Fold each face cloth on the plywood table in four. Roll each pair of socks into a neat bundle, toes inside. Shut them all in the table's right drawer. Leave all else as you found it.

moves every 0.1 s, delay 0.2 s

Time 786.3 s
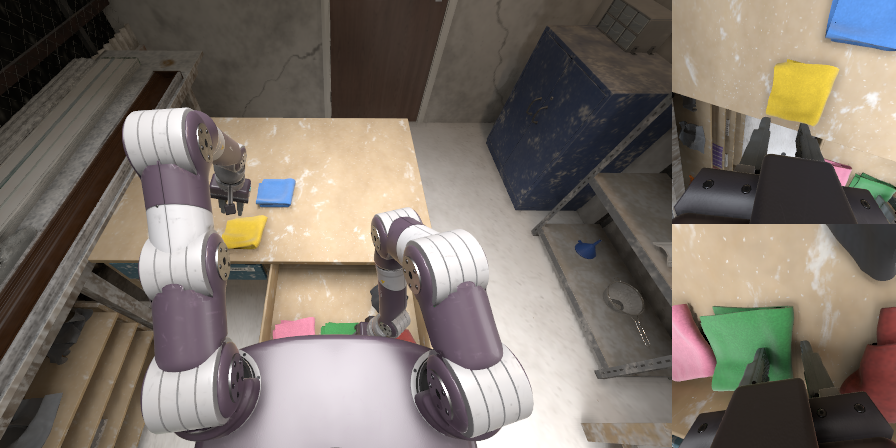C555 R518736302469595499595531500043e530615325 L425665380474596508596526500035e445562325 E500555

R506479499
R505477499
R504477499
R503477499
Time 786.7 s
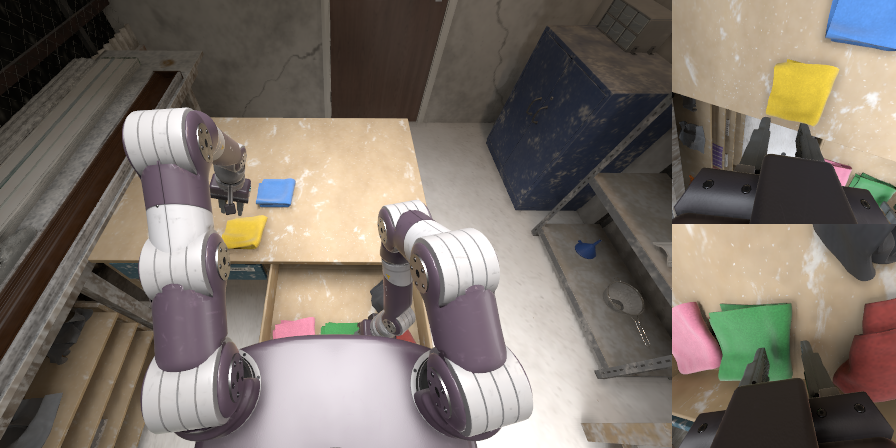C555 R520729302469595500595531500043e533609326 L425665380474596508596526500035e445562325 E500555

R502478499
R501482499
R501487499500500500500e500488502 Le500502501
R501492499
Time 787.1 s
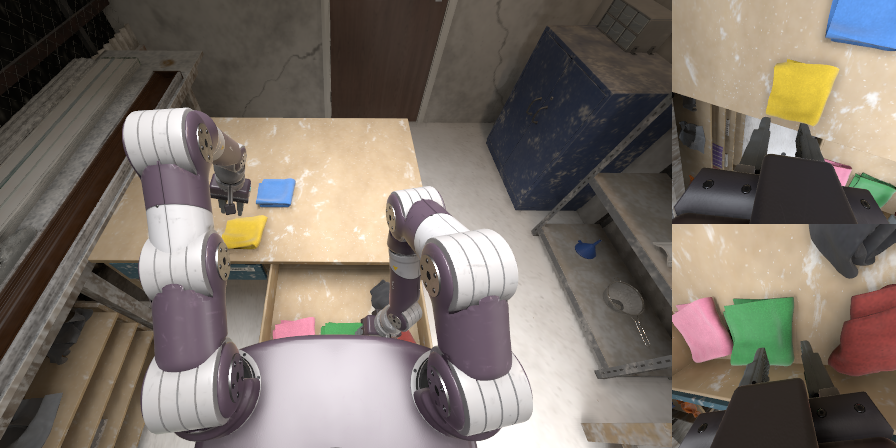C555 R522719302469595500595531500043e535599325 L425665380474596508596526500035e445562325 E500555

hold
hold
R500500499
R499499500500500500507
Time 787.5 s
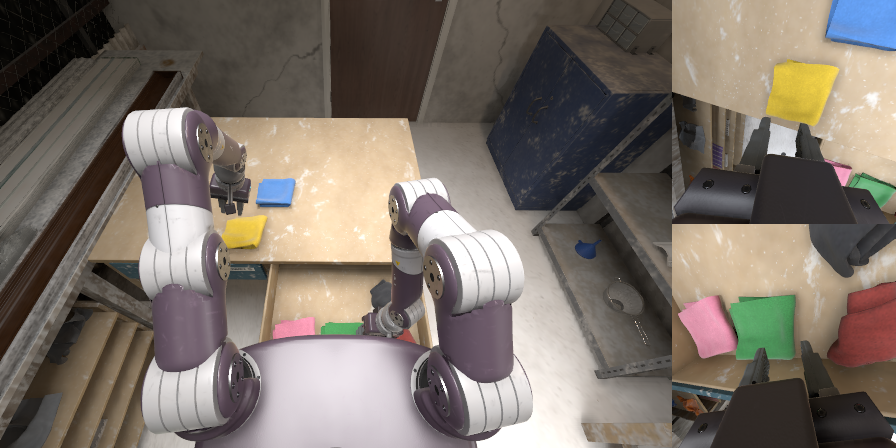C555 R522716302469595500595531500043e536595326 L425665380474596508596526500035e445562325 E500555

R496493504
R493485509500501500500
R488478516
R484473521
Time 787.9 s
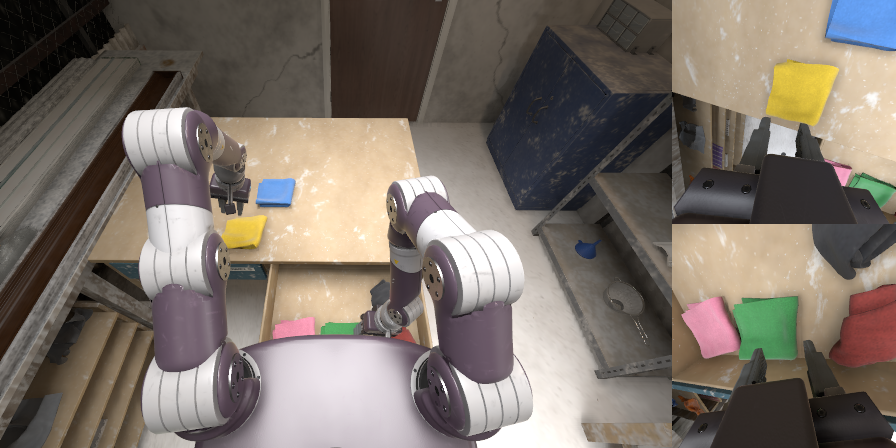C555 R521714304469595500595531500050e534594325 L425665380474596508596526500035e445562325 E500555

R482472524500501500500
R481474525
R480477527500502499500
R480479528500502498500
